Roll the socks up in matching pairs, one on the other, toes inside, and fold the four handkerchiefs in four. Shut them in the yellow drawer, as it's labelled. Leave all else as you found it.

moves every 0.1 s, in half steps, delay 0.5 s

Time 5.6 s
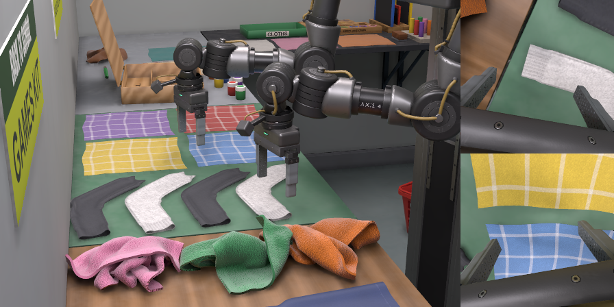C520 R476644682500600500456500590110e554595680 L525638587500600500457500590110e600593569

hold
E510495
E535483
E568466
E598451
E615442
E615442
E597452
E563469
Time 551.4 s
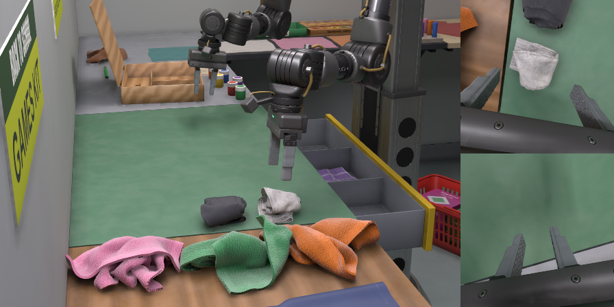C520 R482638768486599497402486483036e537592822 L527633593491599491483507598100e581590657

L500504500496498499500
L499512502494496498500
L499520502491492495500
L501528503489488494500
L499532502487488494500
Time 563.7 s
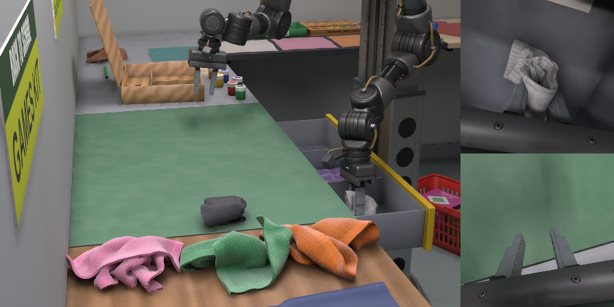C520 R482638769486599497402486483036e537592822 L580682647503599486478514596023e623590705

L501500498502500501500e555494426
Le549492424
Le542492421
Le534490421
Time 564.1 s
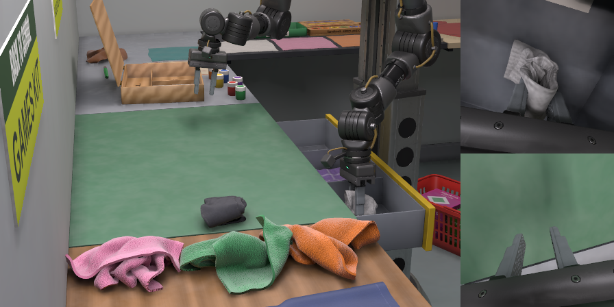C520 R482638769486599497402486483036e537592822 L579682647503599486478515596023e627590702

Le525488420
Le518486415
Le510486415
Le503484412
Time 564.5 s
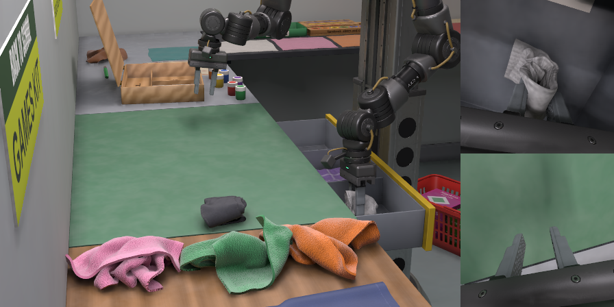C520 R482638768486599497402486483036e537592822 L580682647503599486478514596023e635589690

Le496484412
L498500499502500501500e488484418
L498502499508500503500e490490448
L498502499516500503500e494496481
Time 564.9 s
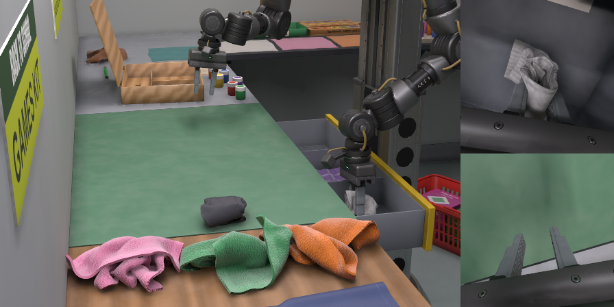C520 R482638769486599497402486483036e537592822 L580682647503599486478514596023e641586673

L500504500527500507500
L500506500535500510500
L503506499537500510500
L501504498537500510500
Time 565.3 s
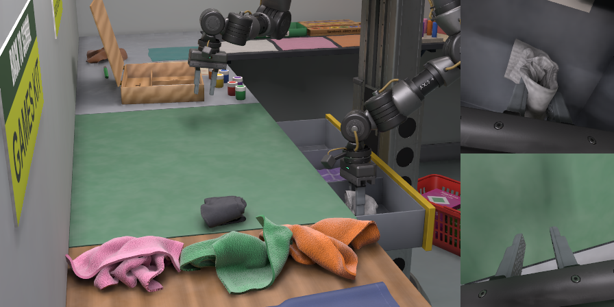C520 R482638768486599497402486483036e537592822 L580682647503599486478514597023e641583655

L501504496533500509500
L501504496530500506500
L500502494527500507500
L501502492525500507500
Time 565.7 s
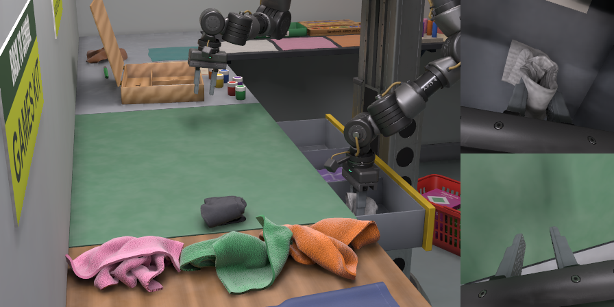C520 R482638769486599497402486483036e537592822 L580683647498600502478497597023e639583653

L501502490523500506500
L501502492521500505500
L502500494515500505500
L501500496509500503511
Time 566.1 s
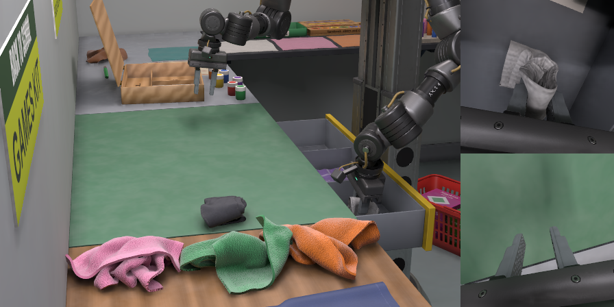C520 R482638768486599497402486483036e537592822 L580684646492596525479474594023e635583648

hold
L501502503503500499520
L500502506
L499506508498500499511
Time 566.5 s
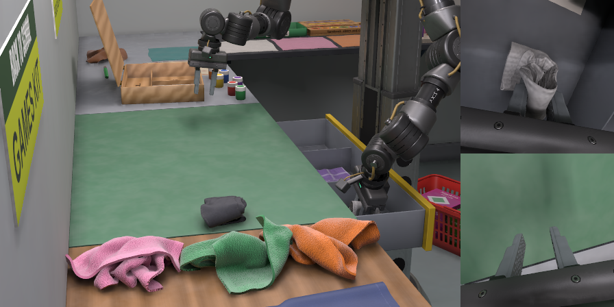C520 R482638769486599497402486483036e537592822 L580684645487590541480457588022e628583642

L498504512
L499506510500500500510
L499504510
L500504506
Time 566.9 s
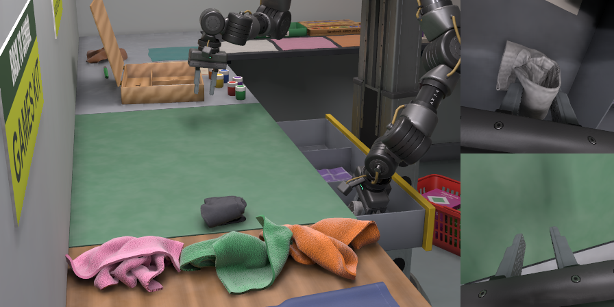C520 R482638769486599497402486483036e537592822 L580683645486588545481453586040e626582640

L501500504
L502494501500500500500
L503484497498500499500
L503476492496500499503
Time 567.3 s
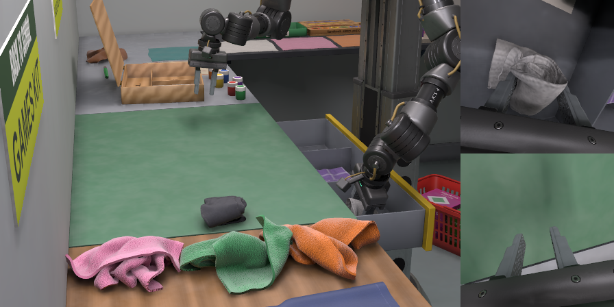C520 R482638769486599497402486483036e537592822 L579682646486588545481453586059e628582642

L503474491494500498500
L504472489494500498500
L504470489494500498500
L504468489492500499500
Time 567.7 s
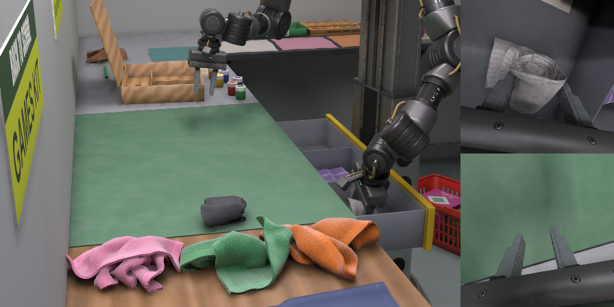C520 R482638768486599497402486483036e537592822 L579682647486588545481453586060e629582642

L503470491492500499500
L504474493490500499506
L502476494488500498500
L504478495485500495505
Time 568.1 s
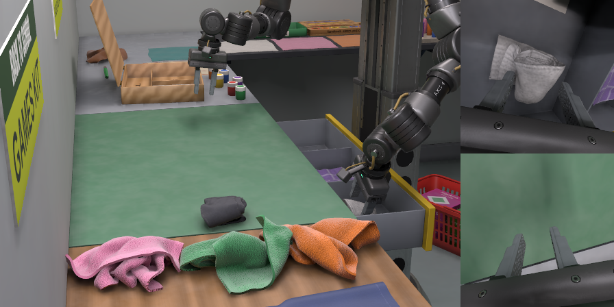C520 R482638769486599497402486483036e537592822 L580676645487590542480457588063e633581641

L501476496480502495500
L503476497477502494505
L503476499472502495500
L504478499472500495506
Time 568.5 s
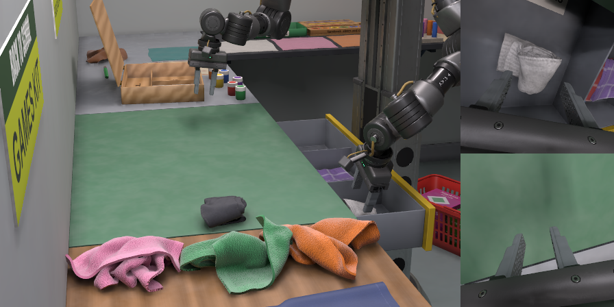C520 R482638768486599497402486483036e537592822 L581670643488593535479463591069e639578641

L503480499472500495500
L503482499477500494505
L501488498482502496500
L501492498488502498500
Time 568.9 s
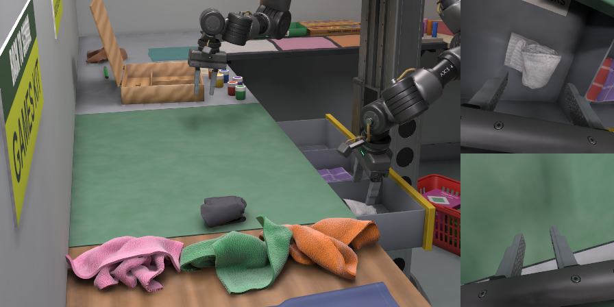C520 R482638768486599497402486483036e537592822 L582665642492597521479478595079e644576643

hold
hold
hold
L499502504498500499491
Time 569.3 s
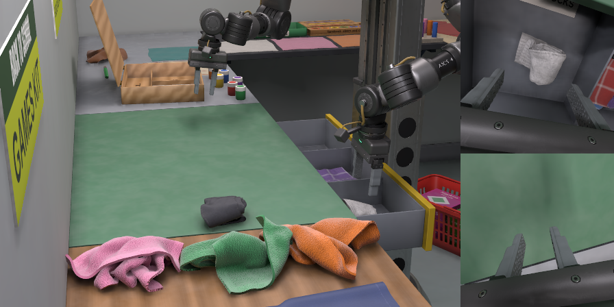C520 R482638769486599497402486483036e537592822 L582661642495600505479494598090e646576646

L496504507494500498482
L494508513492500497500
L492512518489502496485
L490514522487502495500
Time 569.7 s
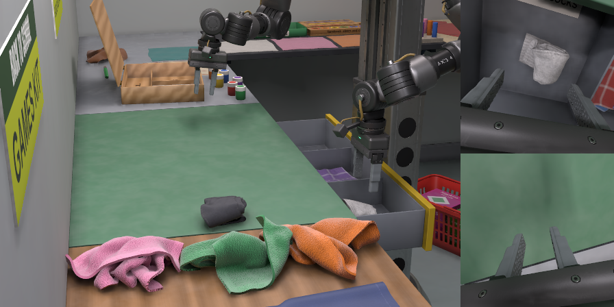C520 R482638768486599497402486483036e537592822 L582660641496600500480500598090e647576647

L489516526485502495491
L489518526485502495500
L491520526485502495491
L492520523484502497500
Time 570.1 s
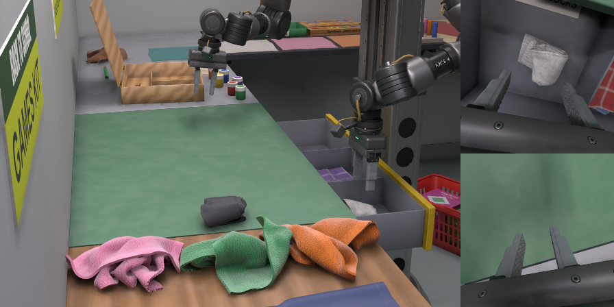C520 R482638768486599497402486483036e537592822 L581662644498600495480505598063e647578650

L493522521486502497491
L495522513491500497500
L497522509494500498500
L498522506
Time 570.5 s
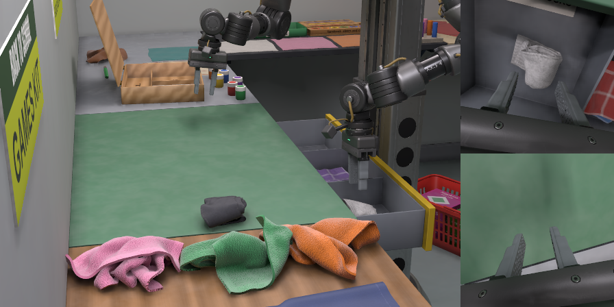C520 R482638769486599497402486483036e537592822 L579665648502599485482515597047e646578650

L499524502
L500528500500500500500
L500532500
L501532498
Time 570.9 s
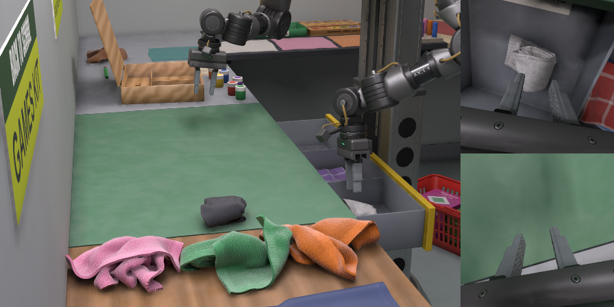C520 R482638768486599497402486483036e537592822 L578669652504597477483523596036e640578642

L500532500
L501528498
L501526498
L501518498
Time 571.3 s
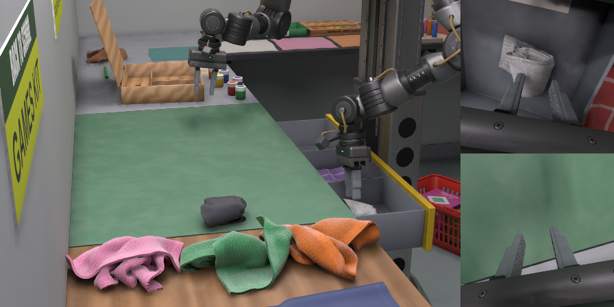C520 R482638769486599497402486483036e537592822 L578675652504597476483524596036e636579640

L500512500
L500506500
hold
hold
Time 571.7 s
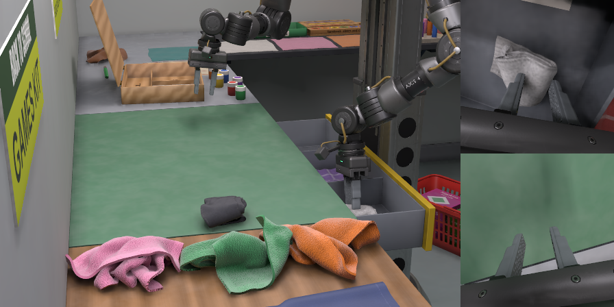C520 R482638769486599497402486483036e537592822 L578681652504597476483524596036e633580641

hold
hold
hold
hold
